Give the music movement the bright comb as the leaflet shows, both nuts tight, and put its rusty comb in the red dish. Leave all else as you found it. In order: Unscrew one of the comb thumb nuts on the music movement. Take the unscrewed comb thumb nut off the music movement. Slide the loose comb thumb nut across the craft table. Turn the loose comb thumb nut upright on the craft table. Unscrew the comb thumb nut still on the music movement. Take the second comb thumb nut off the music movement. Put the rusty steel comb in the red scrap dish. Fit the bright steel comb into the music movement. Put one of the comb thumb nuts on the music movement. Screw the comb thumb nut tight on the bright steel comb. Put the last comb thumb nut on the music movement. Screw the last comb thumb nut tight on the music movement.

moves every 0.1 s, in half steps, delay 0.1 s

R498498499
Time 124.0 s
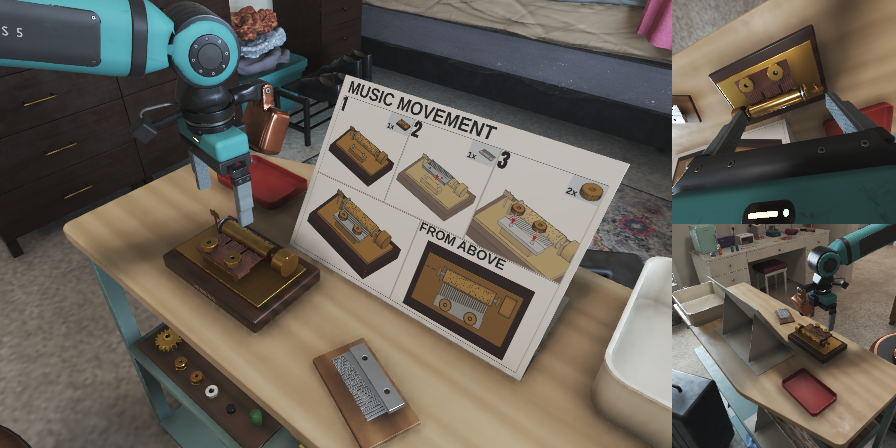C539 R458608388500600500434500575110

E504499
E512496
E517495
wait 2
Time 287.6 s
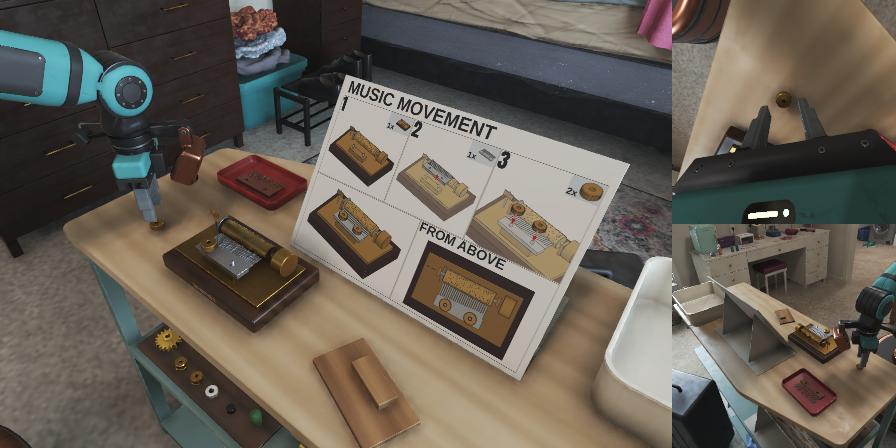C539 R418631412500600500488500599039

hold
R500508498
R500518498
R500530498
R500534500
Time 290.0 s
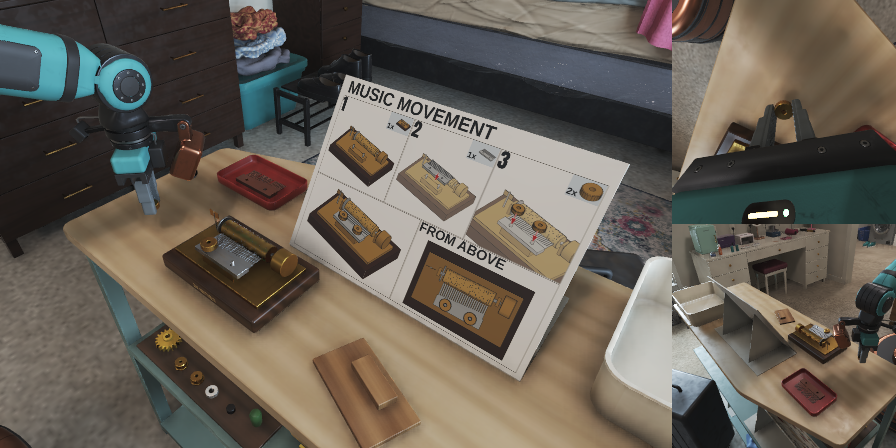C539 R419626412500600500487500599023

R574452429500460500500
R586480417500454500500
R591492412498450500500
R593498410498450499500
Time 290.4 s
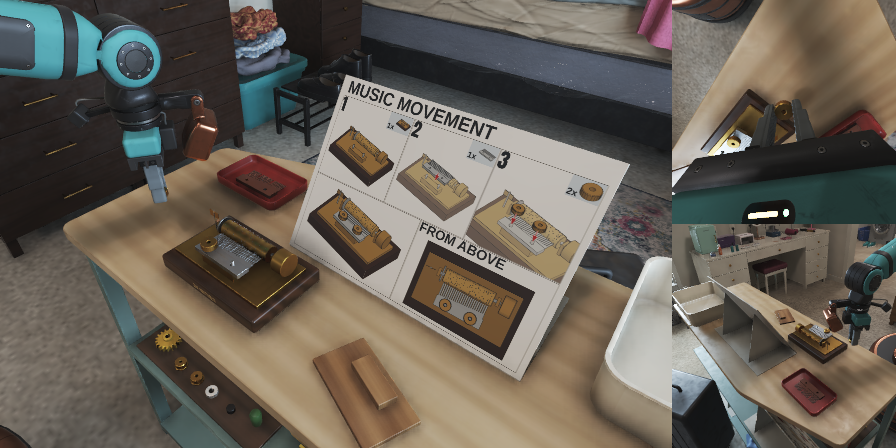C539 R429616403500600501469499595023

R594500411498450499500
R592502412501450498500
R592500412501450498500
R590500413499452497500
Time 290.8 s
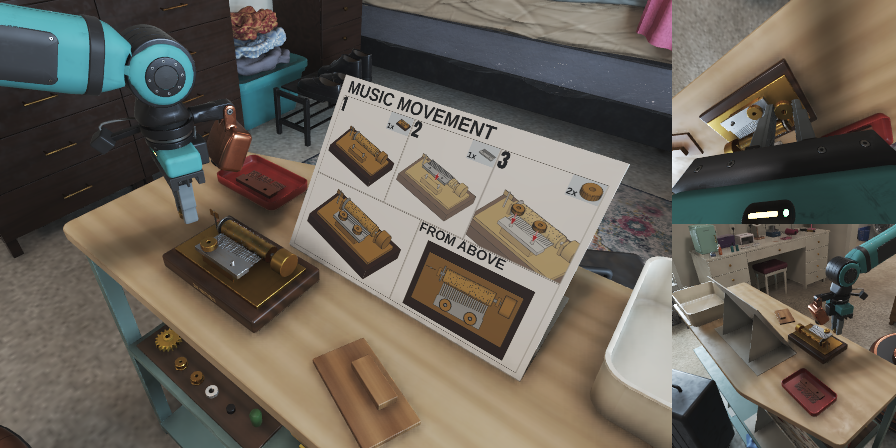C539 R446616387499600501442499581023

R585500419498454499500
R571500432499462499500
R552500448499472499500
R532498469499482499500
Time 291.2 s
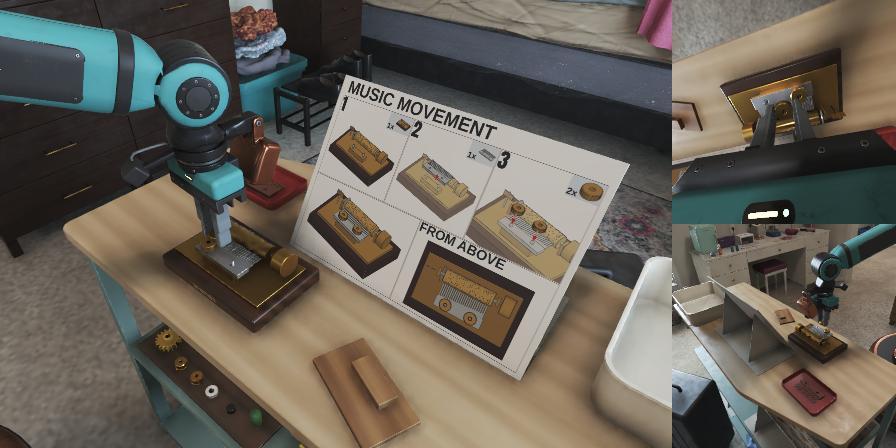C539 R458616376500600500425499567023

hold
R503498495
R499498498500500500500
hold
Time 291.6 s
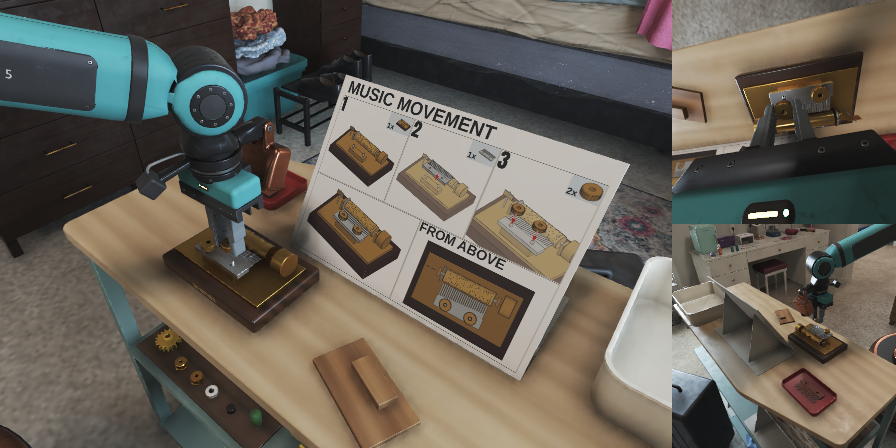C539 R462616372500600500420500560023

hold
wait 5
R496506501
R496516501
R496526501
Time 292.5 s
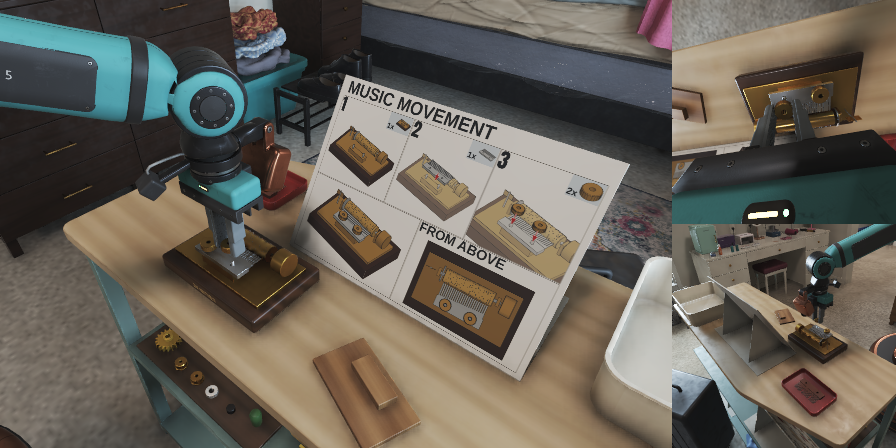C539 R462617372500600500421500561023

R498528501
R498526501
R500522500
hold
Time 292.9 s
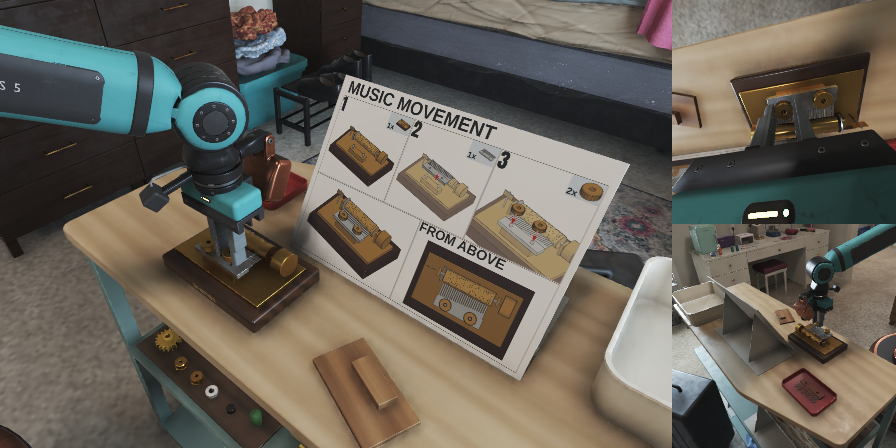C539 R462622373500600500421500561023

hold
R497500500
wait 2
R497500500500542500500
R497500500500584500500
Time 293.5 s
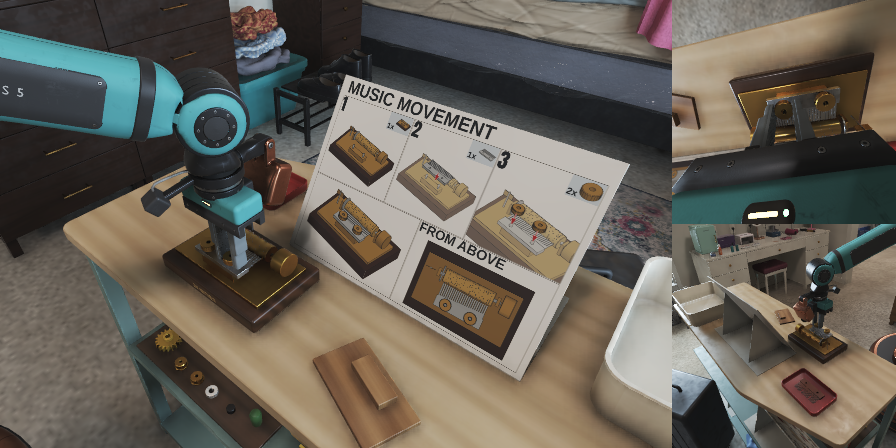C539 R462623373500600500421500561023

R497500500500618500500
R497500500500632500500
R497500501500638500500
R497500501500640500500
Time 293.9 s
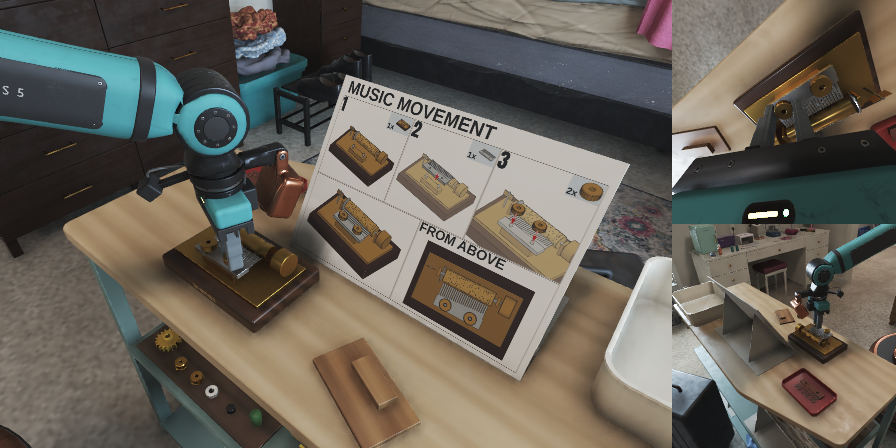C539 R462623372500600500460500592023

R496500499500640500500
R496500500500640500500
R496500501500640500500
R496500501500640500500
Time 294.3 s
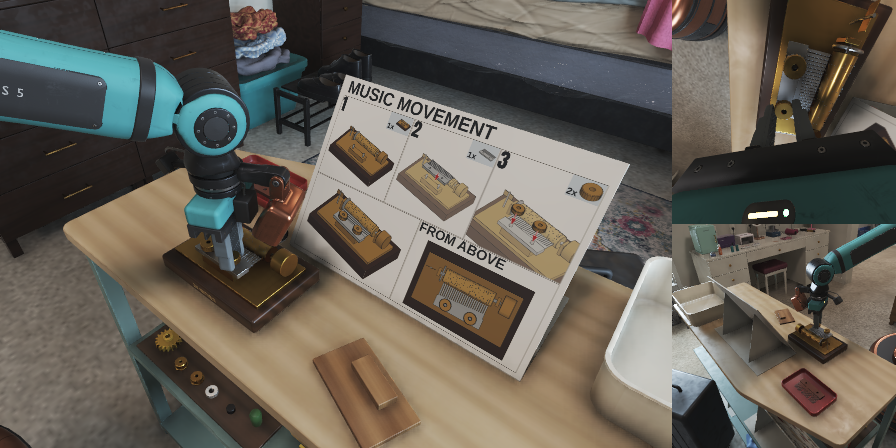C539 R462623372500600500533500594023

R497500499500640500500
R497500500500640500500
R497500500500640500500
R497500501500640500500
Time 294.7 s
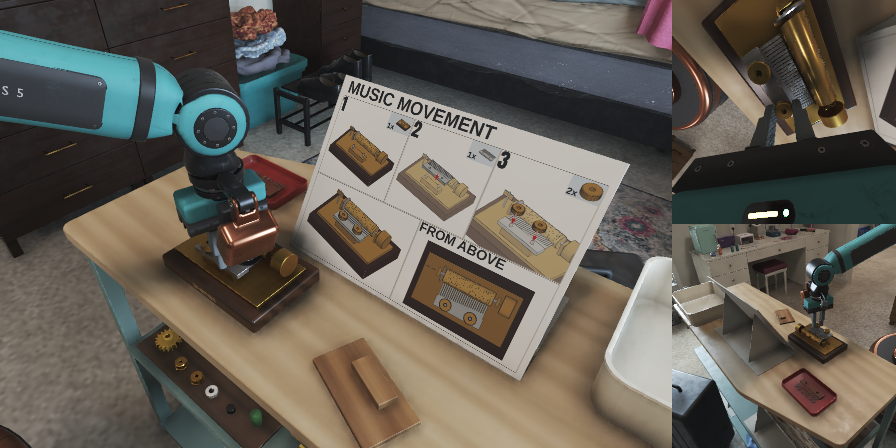C539 R462623372500600500589500546023

R498500501500640500500
R498500500500640500500
R498500500500640500500
R498500501500632500500
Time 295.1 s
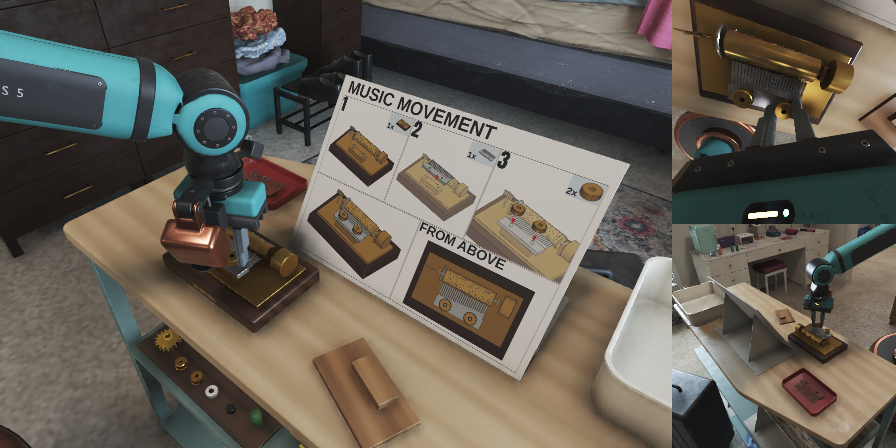C539 R462623372500600500593500464023

R498500501500598500500
hold
R497500500
hold
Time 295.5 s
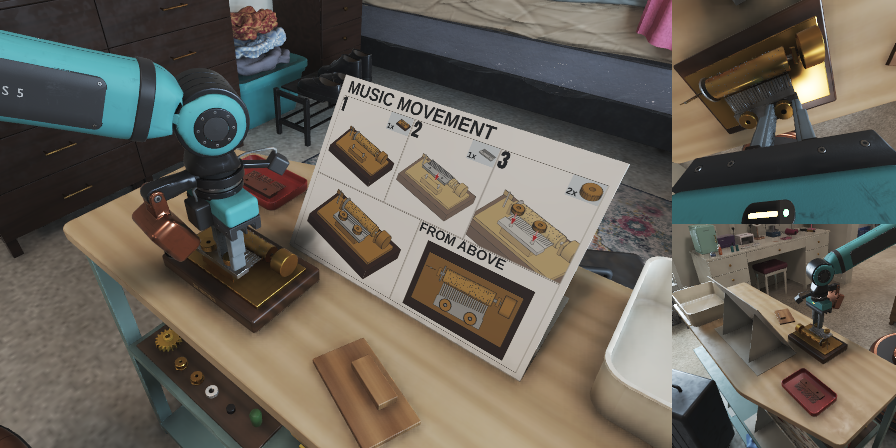C539 R462623372500600500565500424023

R497500500500504500500
hold
hold
R497500500500454500510
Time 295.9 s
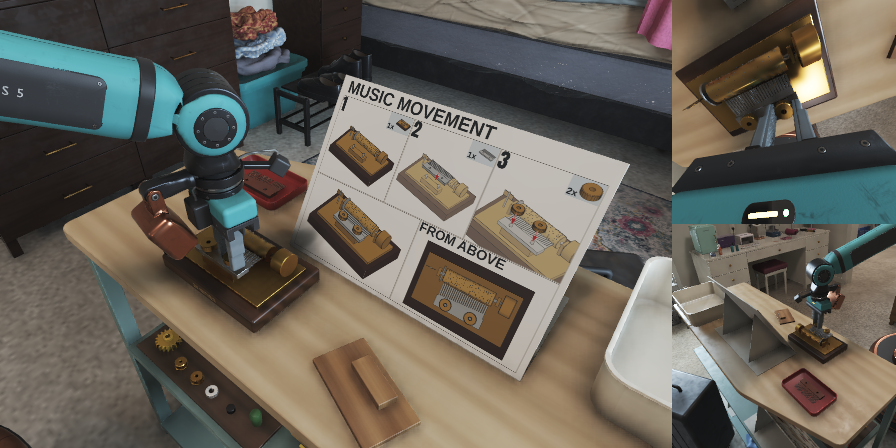C539 R462623372500600500563500422023

R497500500500408500500
R497500500500368500500
R497498500502354499500
R497496499502348499500
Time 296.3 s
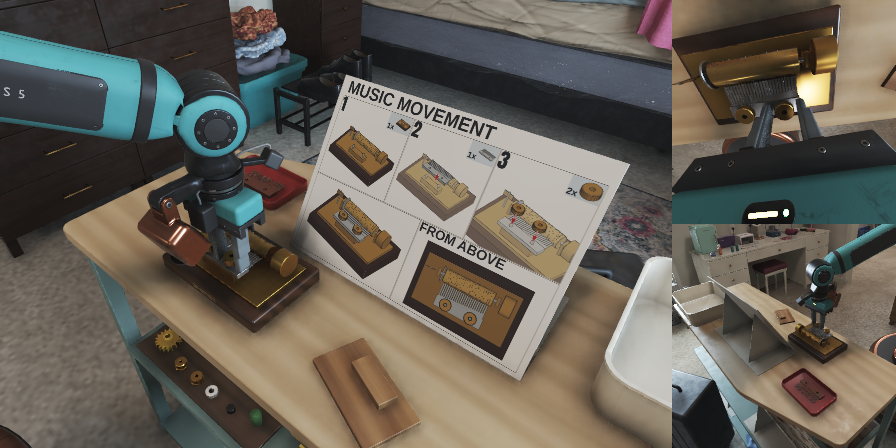C539 R462623373500600500586500450033

R498496501500346500500
R498496500500346498500
R498498500500346498500
R498498499501346498500
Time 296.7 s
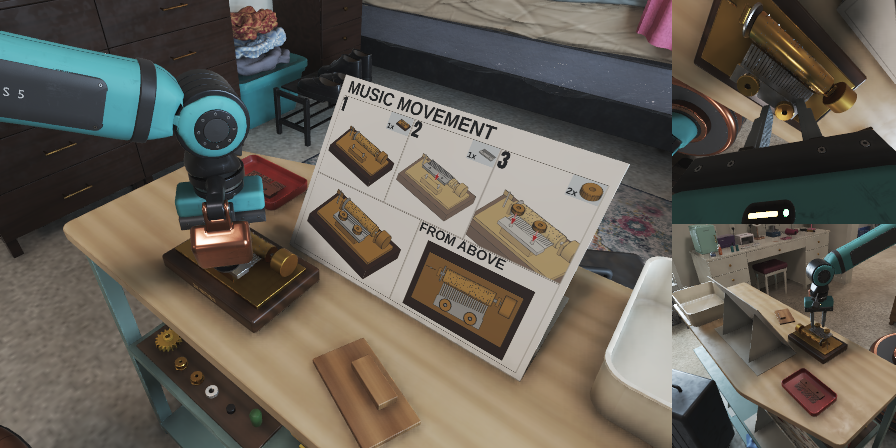C539 R462623373500600500592500539033

R498496499500346500500
R498496499500346500500
R497496500500346500500
R497498499502346499500
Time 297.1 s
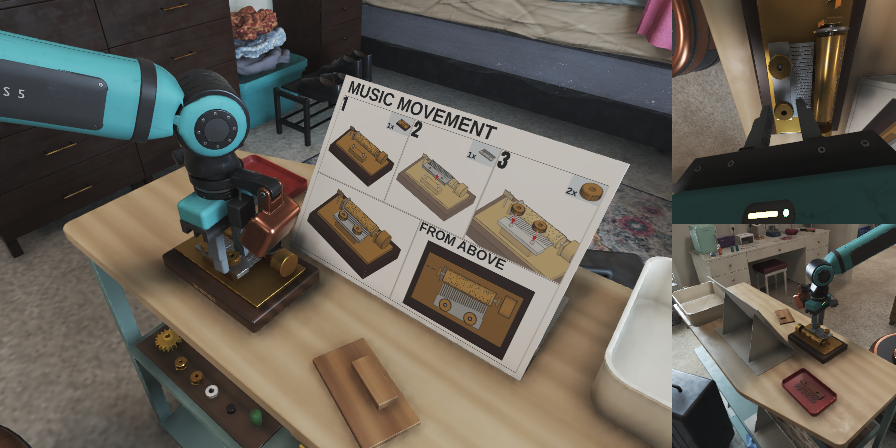C539 R462623373500600500533500595033

R498498500501346498500
R498498500502346498500
R498496500500346498500
R498496499500346500500
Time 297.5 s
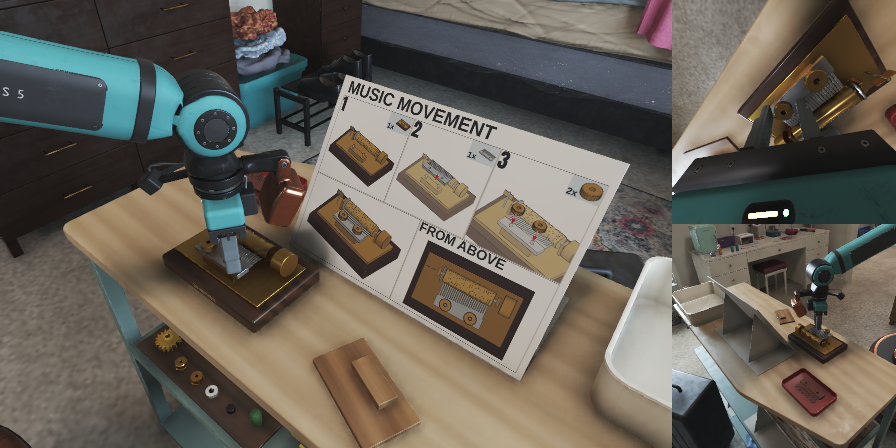C539 R461623373500600500461500592033

R498496499500348500500
R499498499500348500500
R497498499500346500500
R498498501500346500500
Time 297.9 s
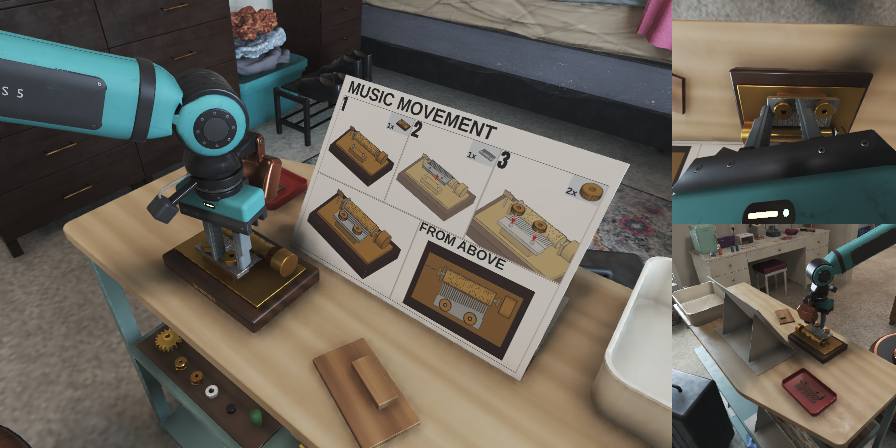C539 R461623373500600500406500533033

R498496500500346500500
R498496500500346500500
R498496499500346500500
R498498499500346500500
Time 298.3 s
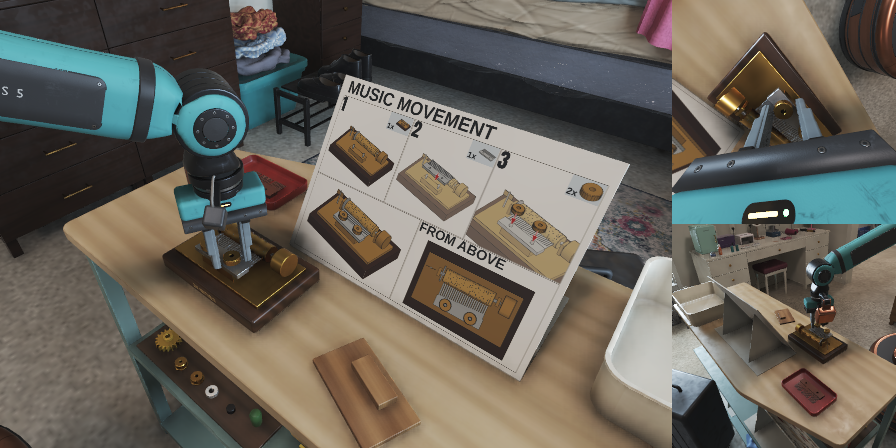C539 R461623373500600500412500452033

R500498500500346500500
R500498500500346500500
R498498501500354500500
R498498500500394500500
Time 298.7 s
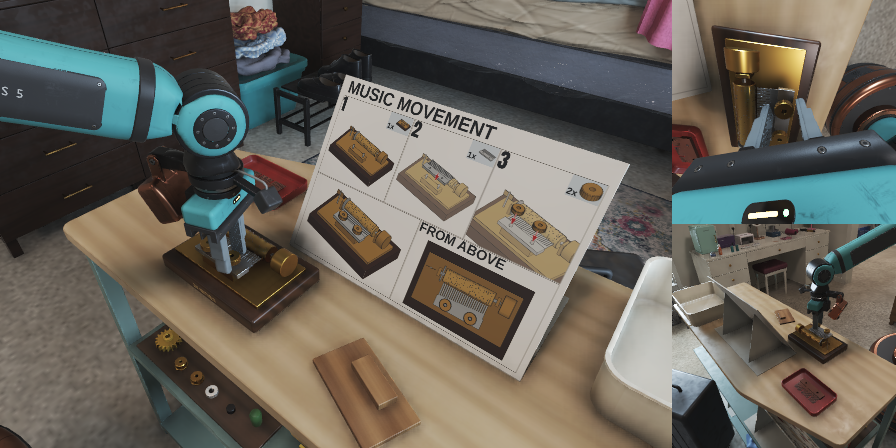C539 R462623373500600500487500401033

R498498500500438500500
hold
hold
hold
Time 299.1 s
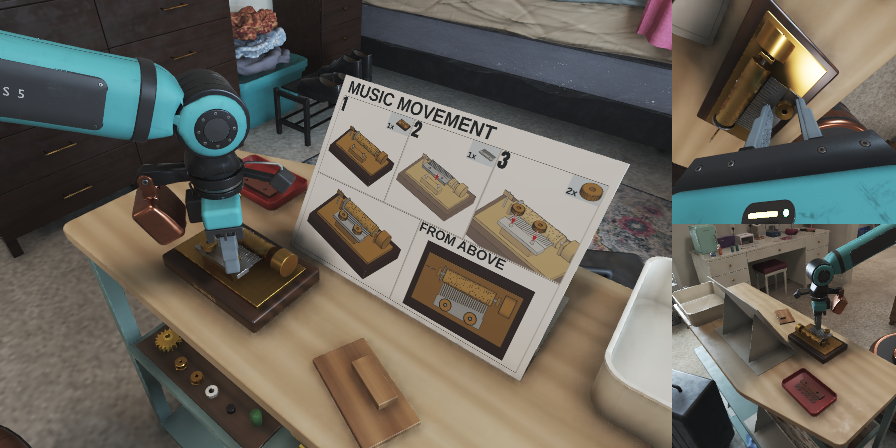C539 R462623373500600500523500403033

R498496500500500500467
hold
hold
hold
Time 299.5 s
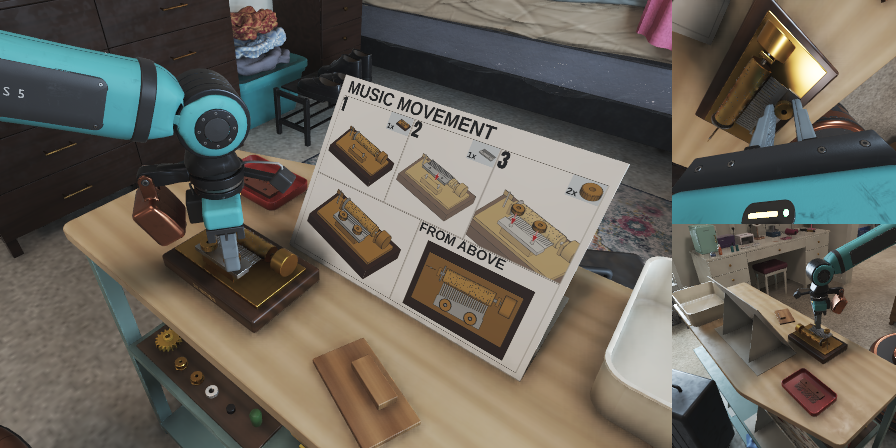C539 R462623373500600500524500403024

R498496500500508498500
R498496500500546500500
R498496501500592500500
R498498500500628500500
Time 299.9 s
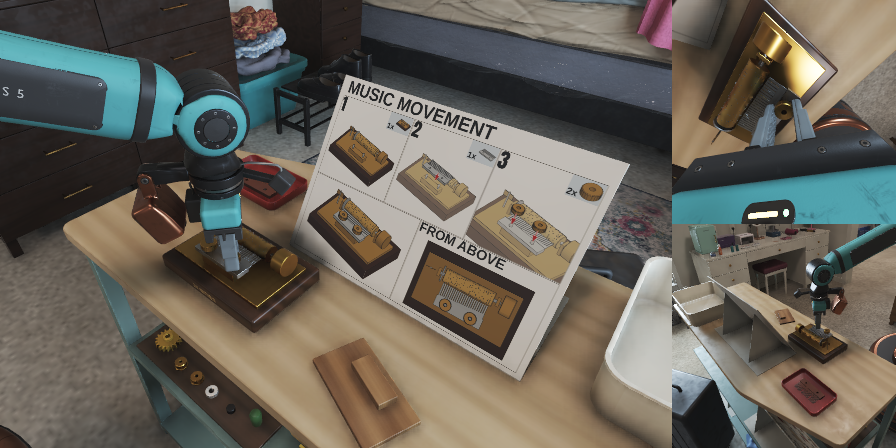C539 R462623373500600500513500401024

R496498500500646500500
R496498501500650500500
R496498501500652500500
R497498499500654500500
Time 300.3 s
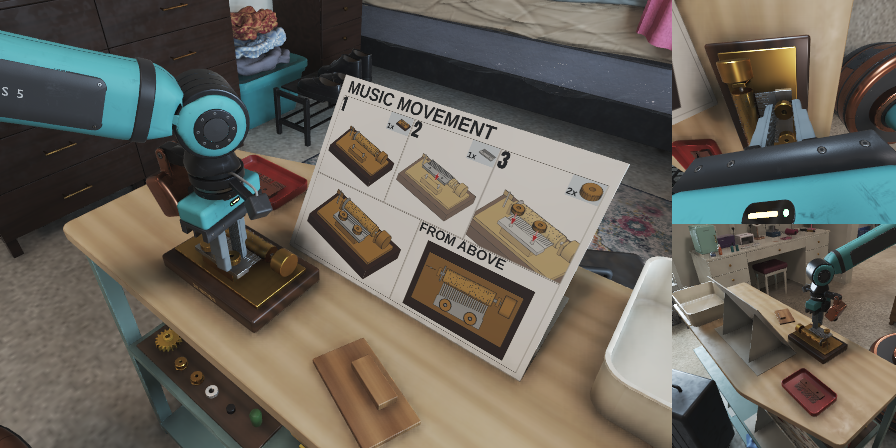C539 R462623372500600500432500427024

R497498500500654500500
R497498500500654500500
R497498501500654500500
R498498502500654500500
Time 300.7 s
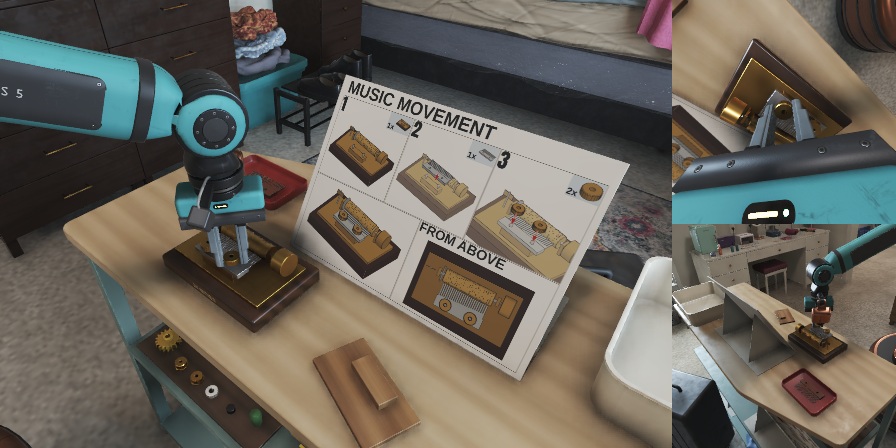C539 R462623372500600500400500501024

R498498500500654502500
R498498500500654502500
R498498501501654502500
R497498500500654500500
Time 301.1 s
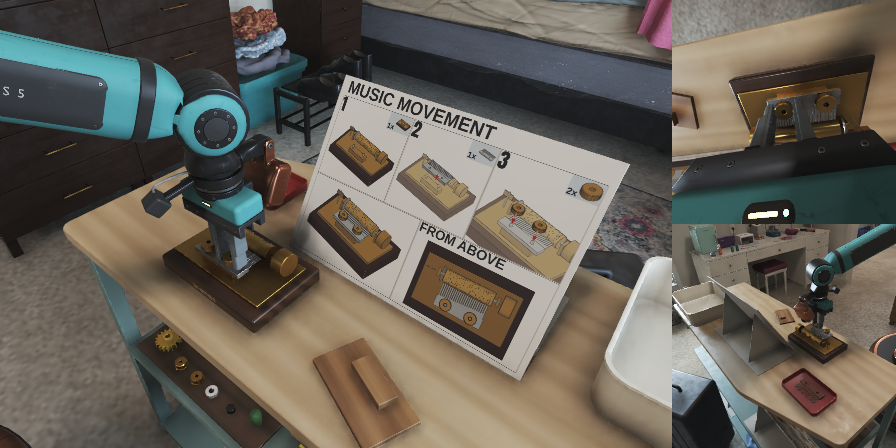C539 R462623372500600500434500575024

R497498500500654500500
R497498501500654500500
R497498501500654500500
R498498500500654500500
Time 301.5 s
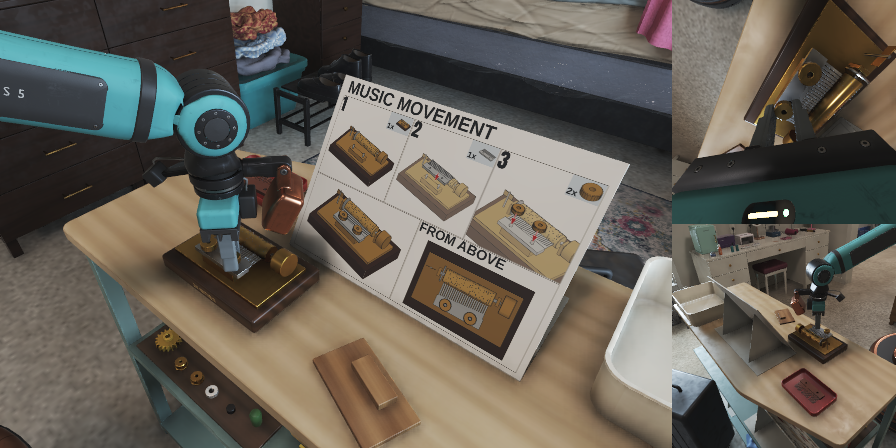C539 R462623372500600500501500600024

R498498500500654500500
R498498501500654500500
R498498501500654500500
R497498500500654500500
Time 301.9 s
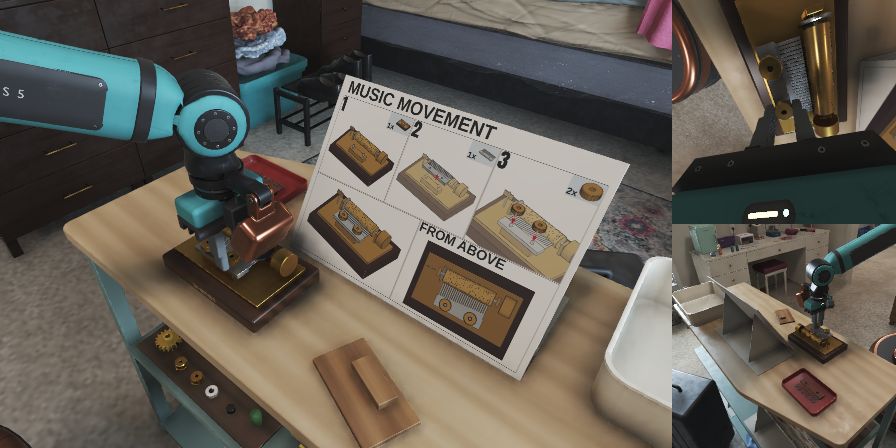C539 R462623373500600500581500558024

R497498500500654500500
R497498501500654500500
R498498500500654500500
R498498500500654500500
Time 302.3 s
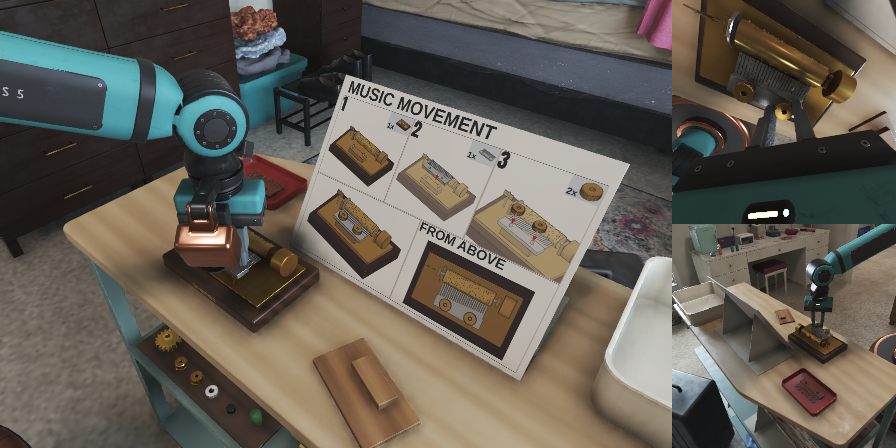C539 R462623373500600500598500479024

R498498500500646500500
R498498501500608500500
hold
R497496500500526500500
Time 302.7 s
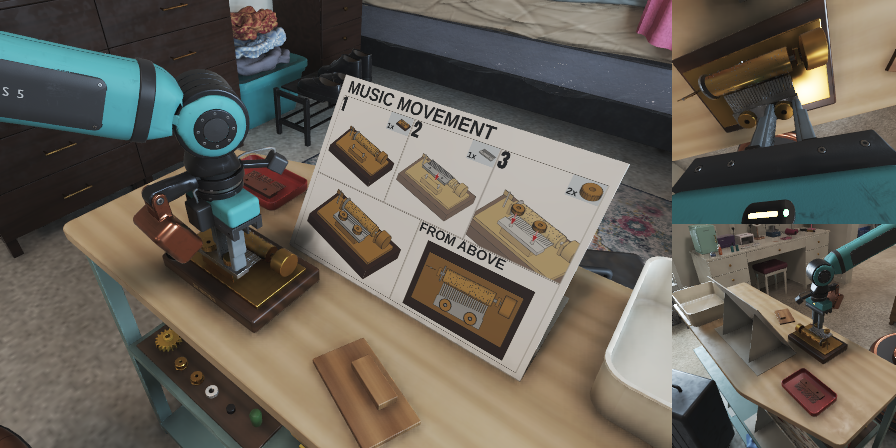C539 R462623373500600500567500426024

hold
hold
hold
R497496500500454500510
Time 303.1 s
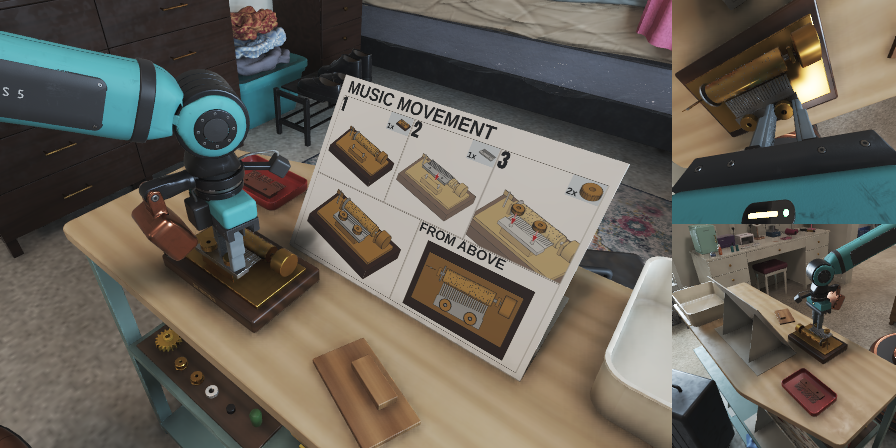C539 R462623373500600500562500422024

R497496500500406500500
R497498500500368500500
R497498500500352500500
R497498499500348500500
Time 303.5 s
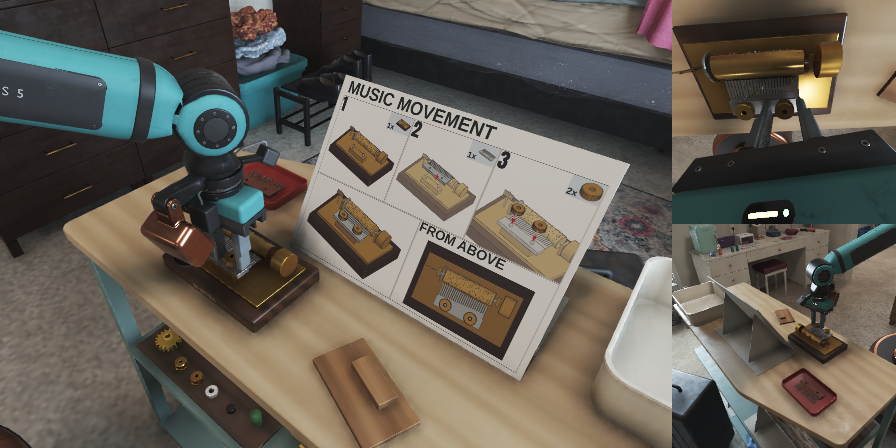C539 R461623373500600500591500459034

R497498499499346498500
R498498500500346498500
R498498500500346498500
R498498499500348500500
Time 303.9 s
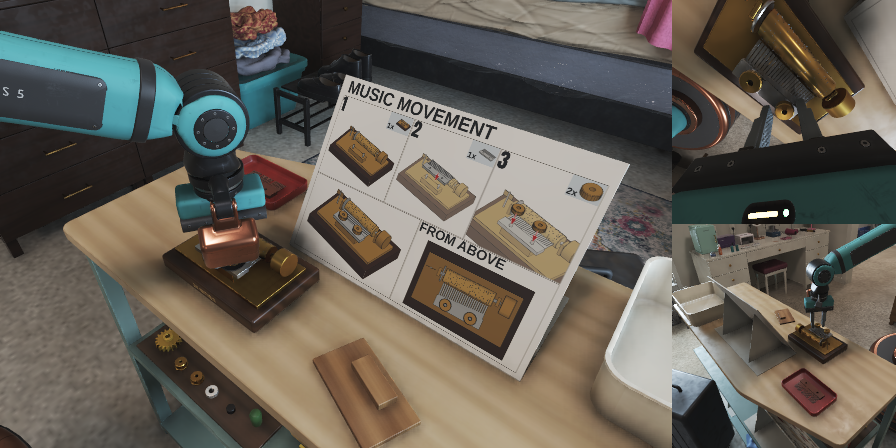C539 R461623373500600500587500549034

R498498499500348500500
R498498499500346500500
R497496500502346499500
R498496501502346499500
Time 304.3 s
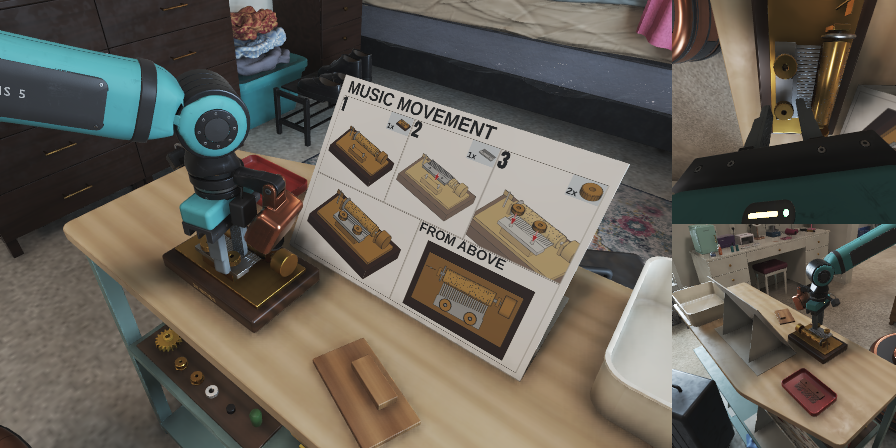C539 R462623373500600500533500594034

R498496500502346500500
R498498500500346500500
R498498500500346498500
R498498499501346498500
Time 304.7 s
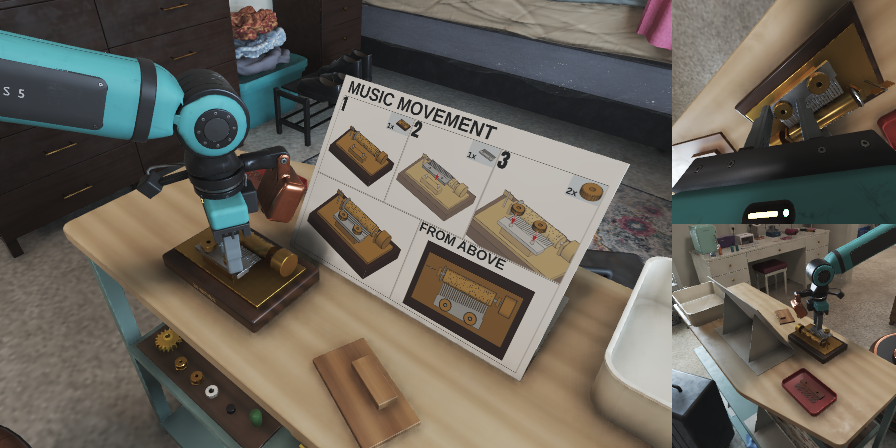C539 R461623373500600500452500588034

R498498499501346498500
R499498499500346500500
R497498499500346500500
R498496501500346500500
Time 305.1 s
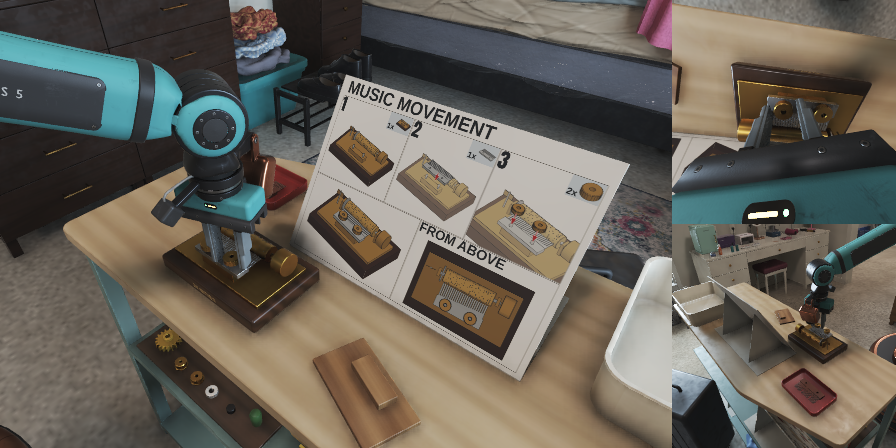C539 R461623373500600500403500523034

R498496500500346500500
R498496500500346500500
R498498499500348500500
R498498499500348500500
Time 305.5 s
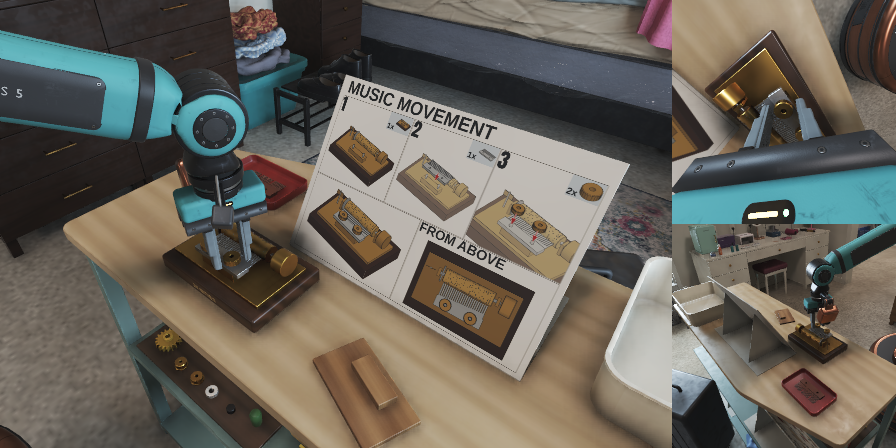C539 R461623373500600500424500435034

R498498499500346500500
R500498500500346500500
R498498501500354500500
R498498500500392500500
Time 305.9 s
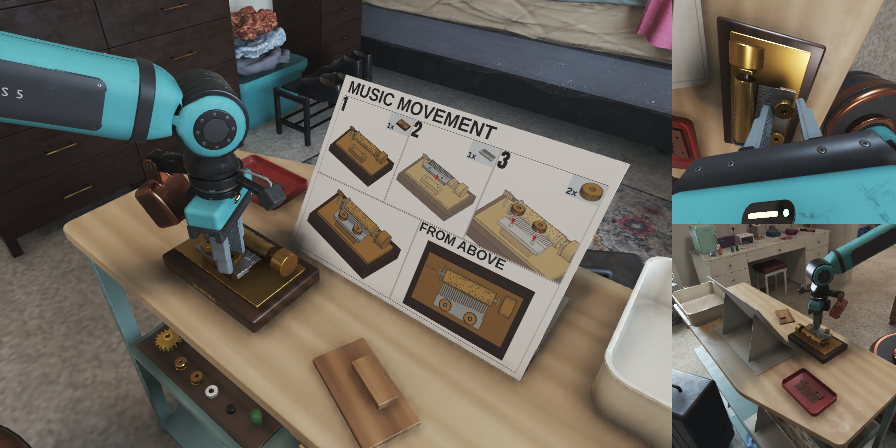C539 R462623373500600501487501401034

hold
hold
hold
hold
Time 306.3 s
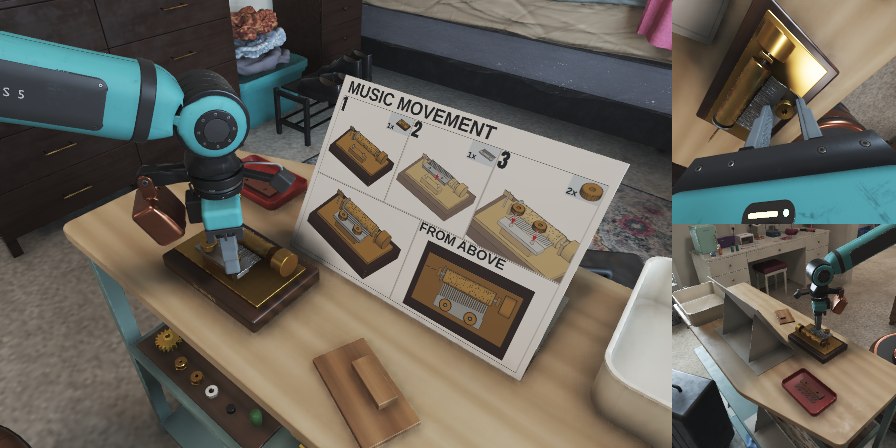C539 R461623373500600500523501403034

R498498500500500498466
hold
hold
R498498500500500500500
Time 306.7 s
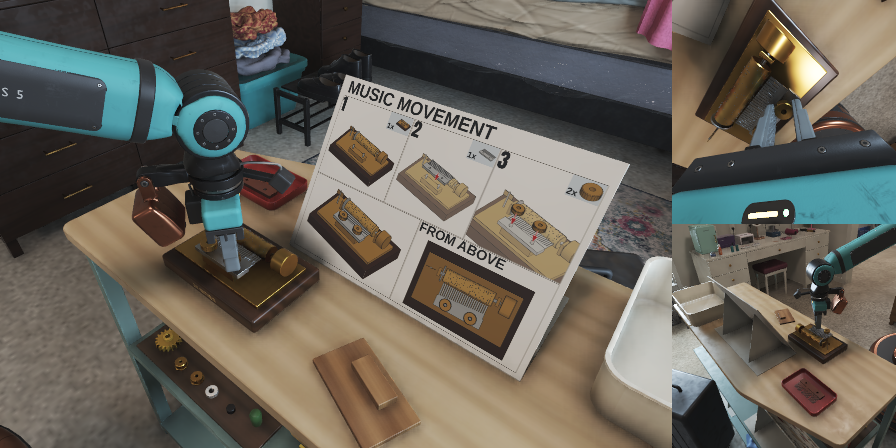C539 R462623373500600500523500403023

R498498500500508500500
R498498500500546500500
R498498500500592500500
R498498500500628500500
R498498500500644500500
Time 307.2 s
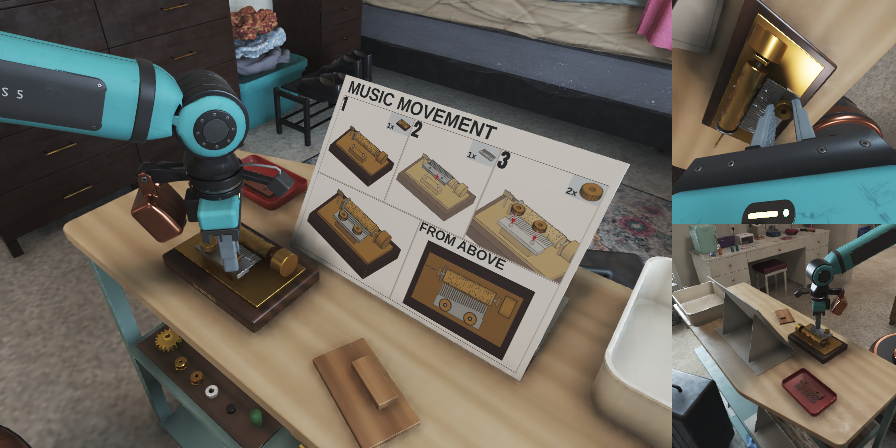C539 R462623373500600500505500400023

R498498500500650500500
R498498501500652500500
R498498501501654502500
R497498500501654501500
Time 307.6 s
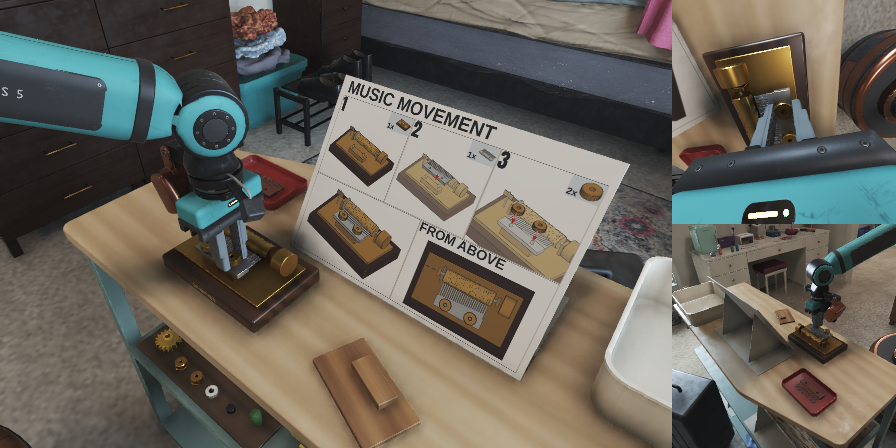C539 R462623373500600500432500427023

R497498500500654500500
R497498501500654500500
R498498500500654500500
R498498500500654500500
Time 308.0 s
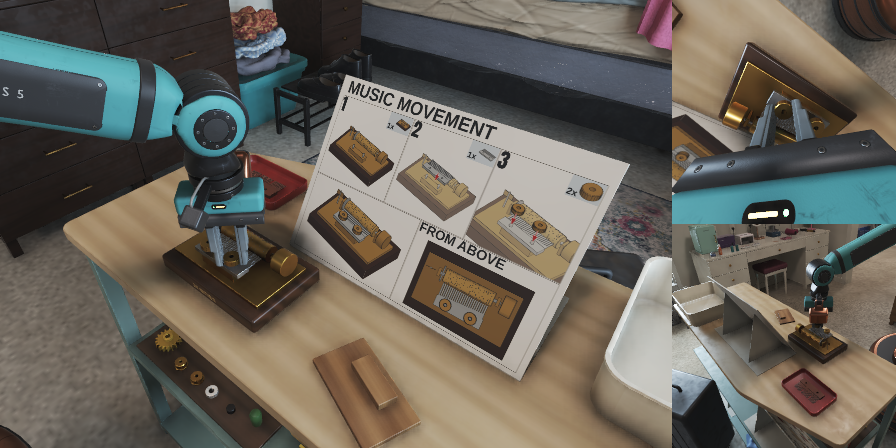C539 R462623373500600500400500501023

R498498500500654500500
R497498499501654502500
R497498500501654502500
R497498500501654501500
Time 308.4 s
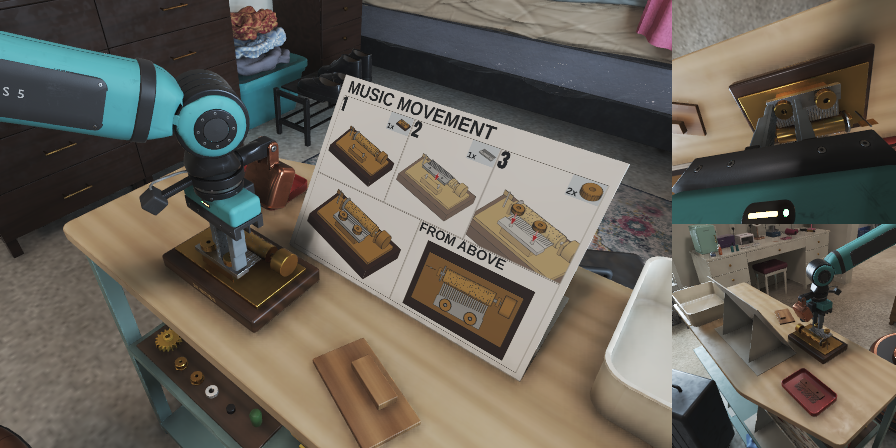C539 R462623373500600500434500575023

R497498501500654500500
R496498501500654500500
R496498500500654500500
R496498500500654500500
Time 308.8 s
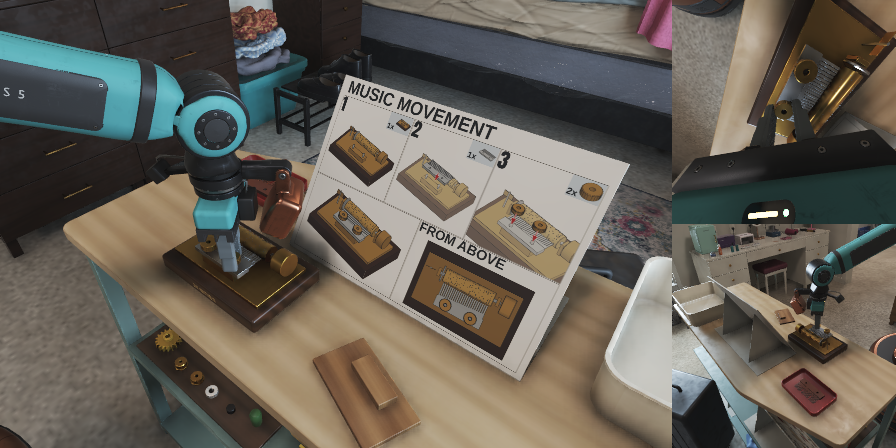C539 R462623373500600500511500599023

R496498501500654500500
R497498499500654500500
R497498500500654500500
R497498500500654500500
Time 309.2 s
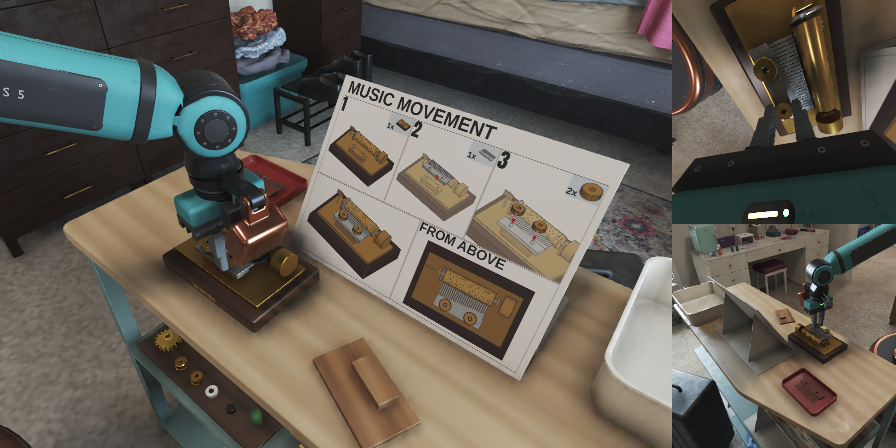C539 R462623372500600500581500558023

R497498501500654500500
R498498502500654500500
R498498500500654500500
R498498500500646500500
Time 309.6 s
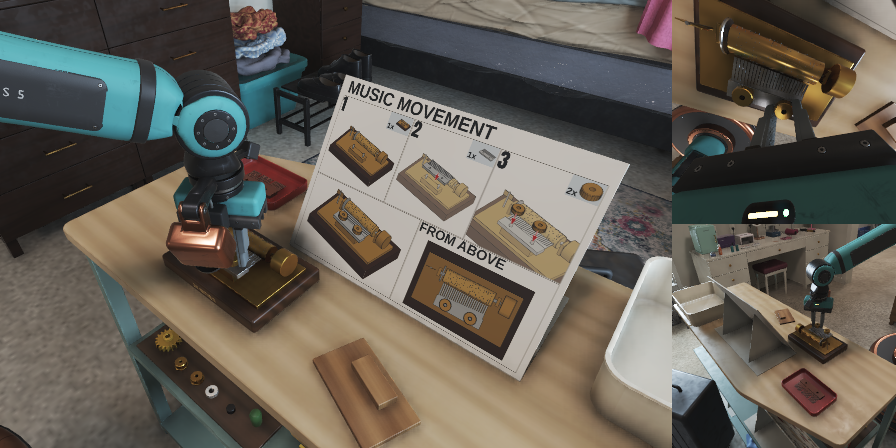C539 R462623372500600500598500479023

R498498501500608500500
hold
hold
hold
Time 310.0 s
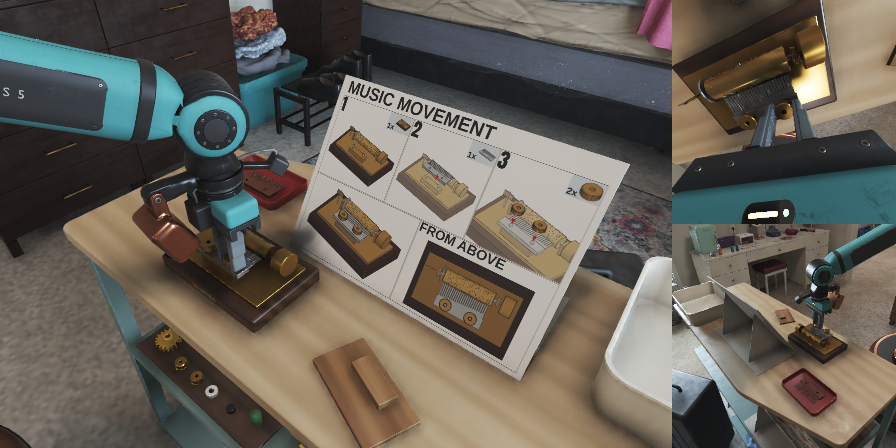C539 R462623372500600500565500424023

hold
hold
R497498500500454500510
R497498500500408500500
